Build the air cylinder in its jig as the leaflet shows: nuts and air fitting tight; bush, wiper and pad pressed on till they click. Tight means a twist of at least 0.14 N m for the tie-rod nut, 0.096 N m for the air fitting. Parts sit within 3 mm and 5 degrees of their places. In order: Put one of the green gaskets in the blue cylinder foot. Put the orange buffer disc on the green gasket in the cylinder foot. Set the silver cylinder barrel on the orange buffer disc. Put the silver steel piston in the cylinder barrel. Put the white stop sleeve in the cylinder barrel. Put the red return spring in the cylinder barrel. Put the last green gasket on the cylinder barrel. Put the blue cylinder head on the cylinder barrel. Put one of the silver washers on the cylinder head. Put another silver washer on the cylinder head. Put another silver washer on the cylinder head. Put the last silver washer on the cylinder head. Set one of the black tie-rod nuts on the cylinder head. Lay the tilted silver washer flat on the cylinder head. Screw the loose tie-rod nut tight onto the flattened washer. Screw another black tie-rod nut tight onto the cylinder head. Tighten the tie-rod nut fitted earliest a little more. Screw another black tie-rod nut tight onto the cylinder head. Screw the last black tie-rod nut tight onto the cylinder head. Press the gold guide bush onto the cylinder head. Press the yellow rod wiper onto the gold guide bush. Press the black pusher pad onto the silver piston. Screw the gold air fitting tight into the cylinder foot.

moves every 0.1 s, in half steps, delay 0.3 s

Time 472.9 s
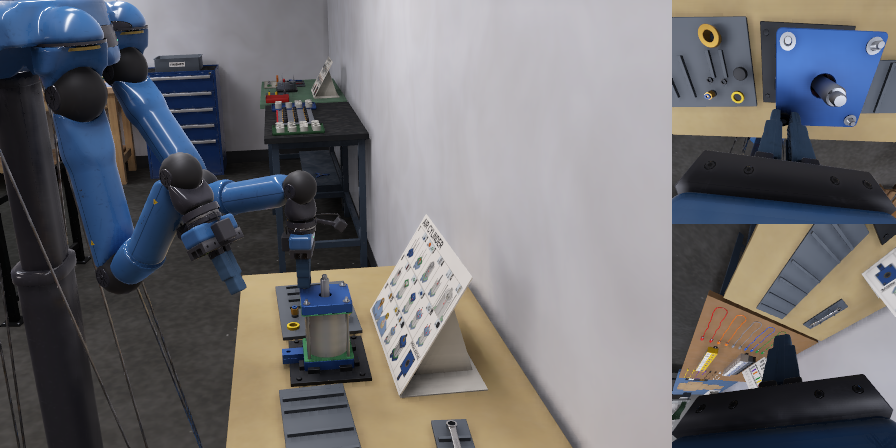C519 R450631542541586470560500580000e382640592 L474668630500600500480500402012e410621676

L500498500500454500500
L500498500500414500500
L500500500500398500500
L498500501500396500500
L498500501500394500500
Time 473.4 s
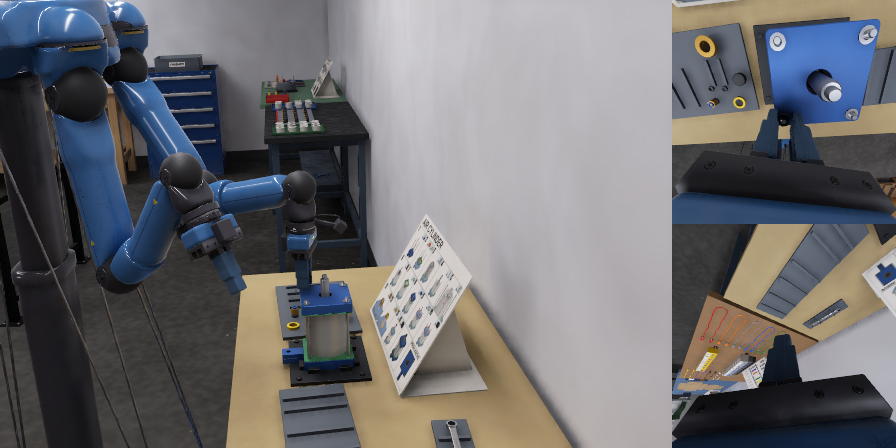C519 R450632542541586470560500580000e382640592 L474668630500600500500500400019e410621676

L500500500500394500500
L500500500500394500500
L500498500500394500500
L500498500500396500500
L500500500500396500500
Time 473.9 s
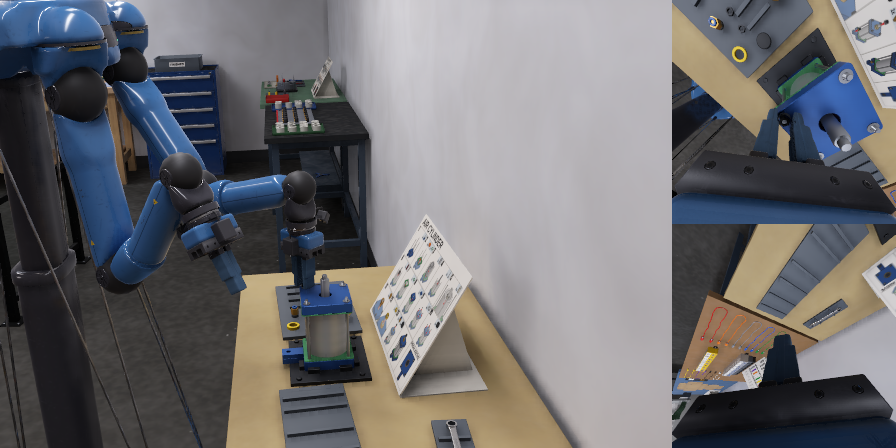C519 R450631542541586470560500580000e382640592 L474668630500600500578500438019e410621676

L500500500500394500500
L500500500500394500500
L500498500500394500500
L498498501500396500500
L498500501500396500500
